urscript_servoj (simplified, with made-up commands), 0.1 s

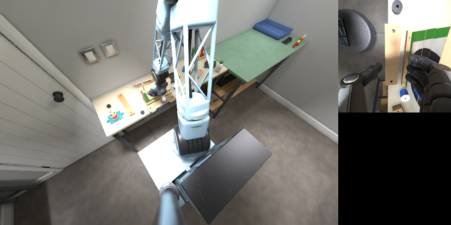R joints 26 22 12 140 -13 11 0, 500 -105 121, 14 0 -99, 99 -4 14, 64, tips 0 -44 176, 30 43 178, 0 43 178, -30 43 178. Torso joints 680. Base. Camera -6 164 864, 40 -29 -87, -59 -81 0
servoj([0.4456, 0.3866, 0.2089, 2.4359, -0.2265, 0.1918, 0.0010])
rq_move(148)
set_thumb([0.000, -0.044, 0.176])
set_index([0.030, 0.043, 0.178])
set_middle([0.000, 0.043, 0.178])
set_ring([-0.030, 0.043, 0.178])
set_torso([0.680])
set_base([0.000, 0.000, 0.0000])

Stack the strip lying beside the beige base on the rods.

servoj([0.3726, 0.4692, 0.1308, 2.4434, -0.2563, 0.0954, 0.0326])
rq_move(147)
set_thumb([0.000, -0.045, 0.177])
set_index([0.030, 0.042, 0.178])
set_middle([0.000, 0.042, 0.178])
set_ring([-0.030, 0.042, 0.178])
